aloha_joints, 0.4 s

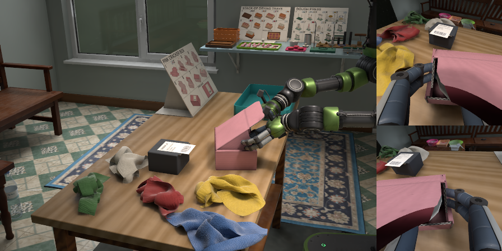R joints -17 -13 97 54 -33 50, 518 -59 877, 87 1 -49, 1 -100 0, 0, tips 0 4 140, 12 17 145, -12 18 145. L joints -9 -15 100 57 -38 45, 515 115 877, 87 2 -49, 3 -100 0, 0, tips 0 -3 140, 12 -17 145, -12 -18 145. Torso joints 668. Base. Camera 618 1442 1466, 7 -93 -37, -100 -6 -2
[-0.157, -0.260, 1.739, 0.993, -0.655, 0.789, 0.00, 0.000, -0.003, 0.140, 0.012, -0.017, 0.145, -0.012, -0.018, 0.145, -0.296, -0.220, 1.698, 0.939, -0.572, 0.878, 0.00, 0.000, 0.004, 0.140, 0.012, 0.017, 0.145, -0.012, 0.018, 0.145, 0.668, 0.000, 0.000, 0.000]

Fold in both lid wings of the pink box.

[-0.152, -0.256, 1.741, 0.983, -0.673, 0.805, 0.04, 0.000, 0.001, 0.140, 0.012, -0.021, 0.145, -0.012, -0.023, 0.145, -0.292, -0.216, 1.695, 0.935, -0.586, 0.888, 0.00, 0.000, 0.022, 0.127, 0.012, -0.006, 0.135, -0.012, 0.000, 0.137, 0.668, 0.000, 0.000, 0.000]
